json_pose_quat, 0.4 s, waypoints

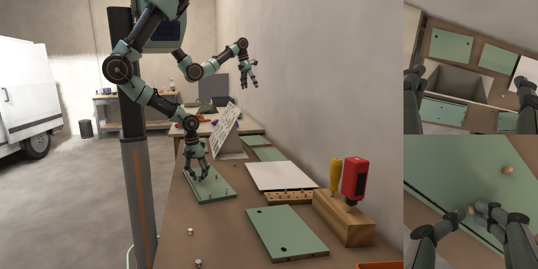R 124 -217 40, 10 -5 -99, 69 -72 10, 12, tips 0 -16 146, 12 15 147, -12 13 146. L 575 160 374, 21 -9 -97, -3 -100 9, 126, tips 0 75 145, 12 -74 147, -12 -74 147. Base. Camera -124 -1085 458, 29 92 -25, 95 -31 -4
{"right": {"position": [0.124, -0.217, 0.040], "rotation": [0.039, 0.926, 0.373, 0.037], "gripper": 0.012, "thumb": [0.000, -0.016, 0.146], "index": [0.012, 0.015, 0.147], "middle": [-0.012, 0.013, 0.146]}, "left": {"position": [0.575, 0.160, 0.374], "rotation": [0.046, 0.993, -0.012, 0.108], "gripper": 0.126, "thumb": [0.000, 0.075, 0.145], "index": [0.012, -0.074, 0.147], "middle": [-0.012, -0.074, 0.147]}, "base": [0.000, 0.000, 0.000]}

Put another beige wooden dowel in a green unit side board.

{"right": {"position": [0.126, -0.219, 0.067], "rotation": [0.033, 0.927, 0.373, 0.031], "gripper": 0.013, "middle": [-0.012, 0.014, 0.147]}}
